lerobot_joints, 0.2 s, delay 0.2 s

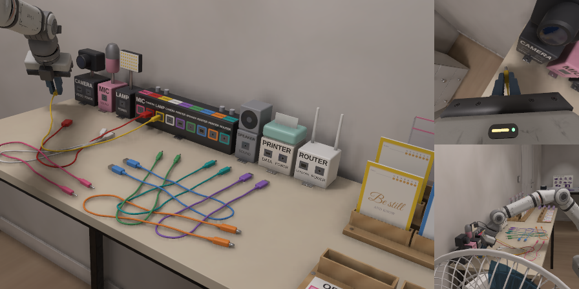R joints -15 37 72 1 43 -3, 769 196 57, 45 14 -88, 30 -96 0, 10. Torso joints 271. Camera -368 -555 508, 89 21 -41, 27 -96 8
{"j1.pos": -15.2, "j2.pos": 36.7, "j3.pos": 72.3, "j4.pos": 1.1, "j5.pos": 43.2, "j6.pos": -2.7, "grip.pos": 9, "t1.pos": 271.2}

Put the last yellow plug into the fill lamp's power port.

{"j1.pos": -15.0, "j2.pos": 35.9, "j3.pos": 72.3, "j4.pos": 0.6, "j5.pos": 44.1, "j6.pos": -1.6, "grip.pos": 0, "t1.pos": 271.3}
